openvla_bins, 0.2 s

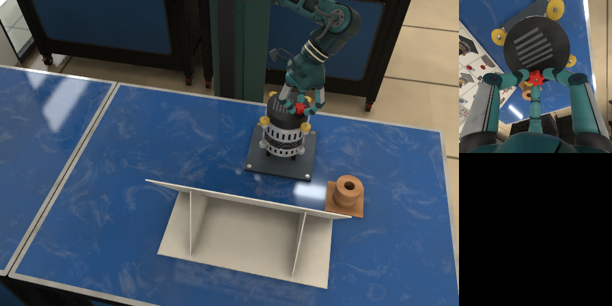R 181 -118 1080, 1 63 78, 94 -28 21, 27, tips 0 -21 151, 20 12 152, -18 10 152. Base. Camera 981, -1 -63 -78

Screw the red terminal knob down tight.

128 128 128 128 107 102 45 128 128 128 128 128 128 128 128 128 128 128 128
